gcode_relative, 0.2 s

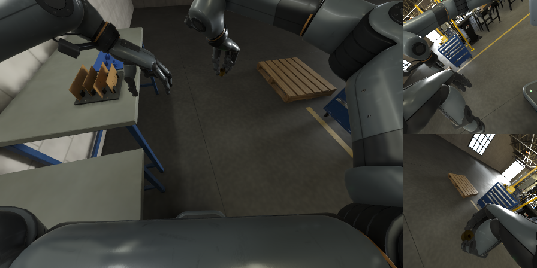R 646 -101 362, 0 0 -100, 59 -81 0, 21, tips 16 25 124, 25 63 125, 6 63 124, -14 43 57. L 477 142 396, -1 2 -100, -20 98 2, 81, tips 17 2 124, 28 -95 125, 6 -96 125, -13 -40 67. Base. Head -2 55. Camera 123 -2 657, 57 -2 -82, -3 -100 0

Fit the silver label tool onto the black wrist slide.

T1 G91 G1 X0.0 Y0.0 Z0.0 A0.0 B0.0 C0.0 S6.5
T2 G91 G1 X0.0 Y0.0 Z0.0 A0.0 B0.0 C0.0 S81.6
M100 (base) -60.7 0.0 0.0
